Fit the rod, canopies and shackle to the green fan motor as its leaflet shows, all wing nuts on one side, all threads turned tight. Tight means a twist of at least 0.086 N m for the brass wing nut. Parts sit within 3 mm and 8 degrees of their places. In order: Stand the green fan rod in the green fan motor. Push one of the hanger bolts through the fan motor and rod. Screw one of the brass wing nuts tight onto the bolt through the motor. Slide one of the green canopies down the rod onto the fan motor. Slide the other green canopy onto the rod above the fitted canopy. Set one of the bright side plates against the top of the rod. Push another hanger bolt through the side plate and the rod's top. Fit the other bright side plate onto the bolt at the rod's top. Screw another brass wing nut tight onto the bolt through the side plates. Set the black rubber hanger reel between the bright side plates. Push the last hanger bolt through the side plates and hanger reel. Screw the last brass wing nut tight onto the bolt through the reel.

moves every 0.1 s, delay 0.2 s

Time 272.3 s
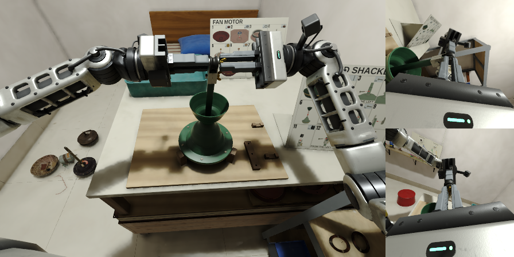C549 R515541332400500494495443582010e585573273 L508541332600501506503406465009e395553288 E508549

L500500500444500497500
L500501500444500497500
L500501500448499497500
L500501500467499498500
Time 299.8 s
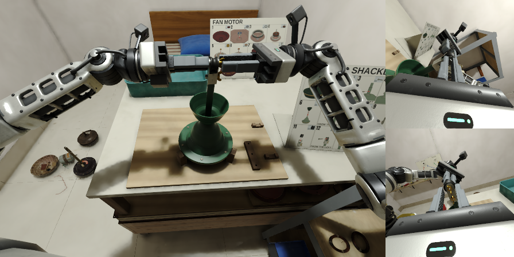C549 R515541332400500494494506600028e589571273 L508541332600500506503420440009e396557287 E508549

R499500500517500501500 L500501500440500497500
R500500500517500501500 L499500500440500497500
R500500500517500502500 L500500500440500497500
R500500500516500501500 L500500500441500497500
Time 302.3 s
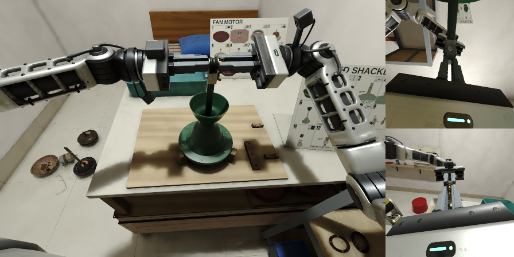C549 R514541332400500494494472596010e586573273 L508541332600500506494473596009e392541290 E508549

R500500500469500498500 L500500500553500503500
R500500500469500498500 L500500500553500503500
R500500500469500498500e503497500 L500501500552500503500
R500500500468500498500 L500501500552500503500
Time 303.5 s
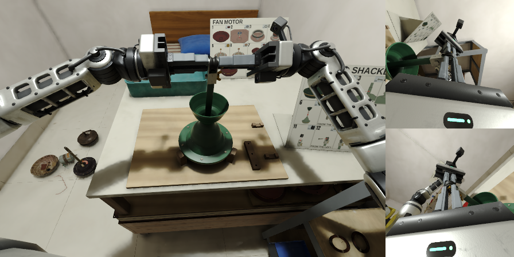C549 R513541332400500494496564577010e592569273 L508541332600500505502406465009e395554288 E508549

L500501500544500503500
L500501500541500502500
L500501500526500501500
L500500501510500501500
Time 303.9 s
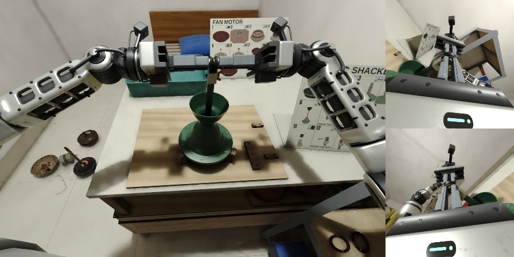C549 R514541332400500495496564577010e592569273 L508541332600501506505435424010e396557287 E508549

hold
hold
L500500500
hold
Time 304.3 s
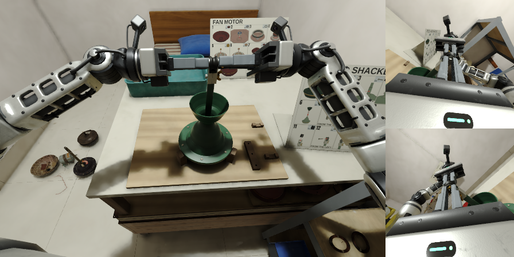C549 R514541332400500495496564577010e592569272 L508541332600501506505448415010e397559287 E508549

R499500500500500500515 L500500500500500500511
hold
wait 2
R506500500 L494500499
R516500501 L482500498
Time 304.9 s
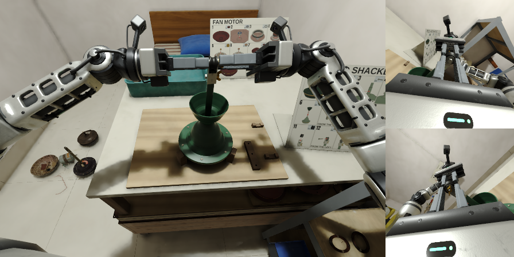C549 R513541332400500495496564577025e592569273 L508541332600501506505448415021e397559287 E508549

R528501502 L473500491
R536501502 L469499480
R541500502 L469500470
R543499502 L471500464
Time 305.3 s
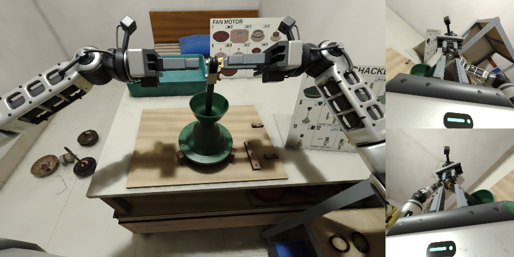C549 R522541332400500495496564577025e596567270 L500541329600501506505448415021e389558279 E508549

R533499502 L473500462
R516500501 L475500462
L480500469e478462467
L490500483
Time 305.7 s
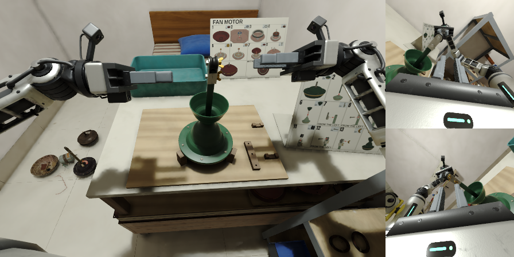C549 R537541333400500495496564577025e600565268 L488541316600501506506448415021e380552266 E508549

hold
hold
hold
hold
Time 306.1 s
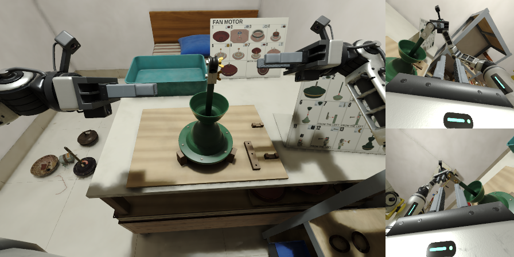C549 R538541333400500495496564577025e600565269 L483541308600501506505448415021e374542257 E508549

hold
L500500500
hold
hold
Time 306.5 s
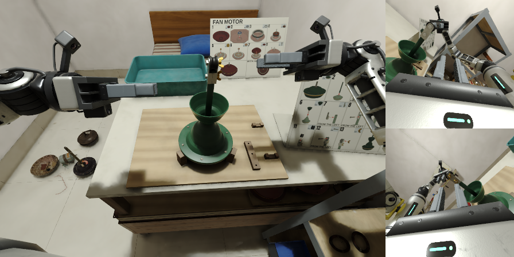C549 R537541333400500495496564577025e600565269 L483541308600501506505448415021e374542257 E508549

hold
hold
hold
hold
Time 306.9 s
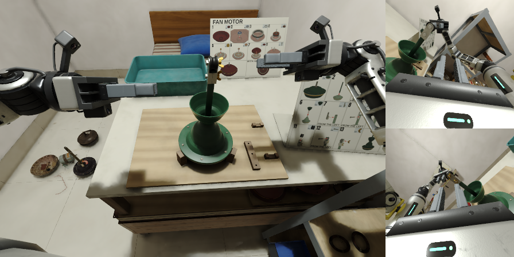C549 R537541333400500495496564577025e600565269 L483541308600501506505448415021e374542257 E508549

done
